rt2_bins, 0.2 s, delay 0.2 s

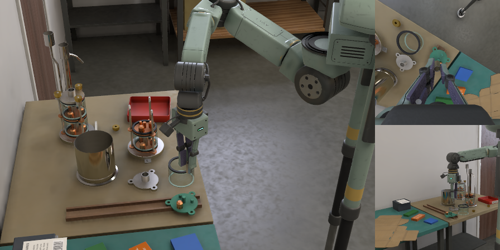R 532 220 149, 0 1 -100, -79 62 0, 13. Base. Camera 267 1300 1026, 20 -80 -57, -97 -24 0

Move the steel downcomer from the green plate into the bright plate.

0 150 104 144 128 128 128 243 128 128 128
